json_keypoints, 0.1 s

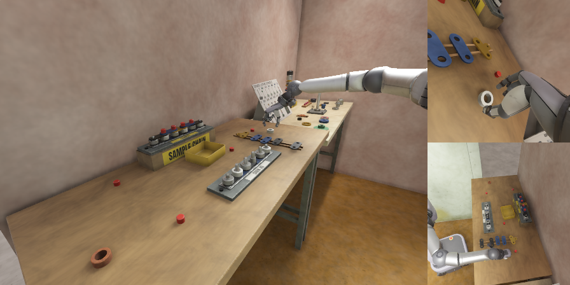R 520 -499 42, 0 0 -100, 100 0 0, 29, tips 12 10 105, 13 68 105, 6 37 62, -8 34 55. Base. Camera 376 466 340, 41 -83 -38, -91 -42 -6
{"arm": {"points": [519.5, -499.0, 161.6, 494.8, -499.0, 41.6, 544.2, -498.8, 41.6], "thumb": [12.1, 10.2, 104.6], "index": [12.6, 67.6, 105.3], "middle": [5.6, 36.7, 62.1], "ring": [-8.0, 33.6, 55.1]}, "base": [0.0, 0.0, 0.000]}

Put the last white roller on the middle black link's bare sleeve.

{"arm": {"points": [520.1, -498.9, 153.1, 495.3, -498.9, 33.1, 544.7, -498.7, 33.0], "thumb": [12.2, 9.8, 104.6], "index": [12.6, 67.8, 105.4], "middle": [5.6, 36.7, 62.2], "ring": [-8.0, 33.7, 54.9]}}
